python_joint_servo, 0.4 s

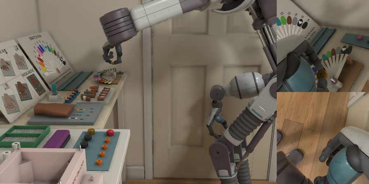R joints -9 13 -16 109 3 -75 8, 166 -155 446, -62 -13 -77, 75 17 -63, 37, tips 21 29 153, 30 87 155, 6 87 154. L joints 86 54 -76 117 36 -72 67, 698 192 876, 2 1 -100, -100 0 -2, 9, tips 24 -36 133, 26 -77 135, 9 -55 81. Torso joints 461. Base. Camera -383 1488 1204, 55 -79 -28, -82 -57 -2
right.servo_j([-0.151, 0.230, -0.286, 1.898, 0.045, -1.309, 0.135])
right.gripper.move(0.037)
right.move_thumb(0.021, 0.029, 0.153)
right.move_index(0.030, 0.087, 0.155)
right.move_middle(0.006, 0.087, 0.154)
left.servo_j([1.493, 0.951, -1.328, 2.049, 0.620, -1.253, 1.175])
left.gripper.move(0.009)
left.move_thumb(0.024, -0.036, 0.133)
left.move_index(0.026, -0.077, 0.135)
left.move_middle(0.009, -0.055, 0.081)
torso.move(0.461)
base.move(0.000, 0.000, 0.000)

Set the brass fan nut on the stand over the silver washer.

right.move_thumb(0.022, 0.029, 0.153)
right.move_index(0.030, 0.087, 0.154)
left.servo_j([1.489, 0.958, -1.328, 2.053, 0.623, -1.250, 1.174])
left.gripper.move(0.000)
left.move_thumb(0.024, -0.040, 0.132)
left.move_index(0.026, -0.073, 0.134)
